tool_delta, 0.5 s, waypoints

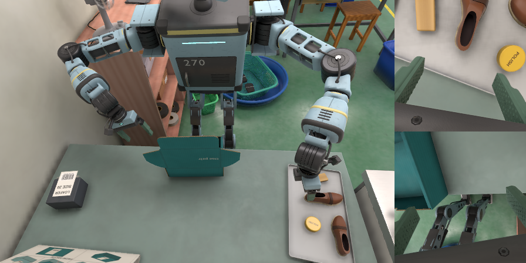R -325 773 590, 34 94 -9, -94 35 4, 110. L 325 817 354, 22 97 -1, -4 0 -100, 86. Base. Camera 1280, -7 79 61, 100 9 0

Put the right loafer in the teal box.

R500500500 L549503577500500502465 B500500500
